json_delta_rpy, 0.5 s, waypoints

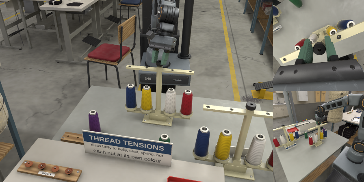R 520 24 1099, 39 -15 -91, -36 -93 0, 31. Camera 1496 58 1566, -84 -11 -53, -12 99 -2

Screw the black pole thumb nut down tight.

{"arm": {"position": {"x": -0.3, "y": 0.1, "z": -1.5}, "rotation": {"roll": 0.9, "pitch": 2.6, "yaw": 1.0}, "grip": 0.42}}
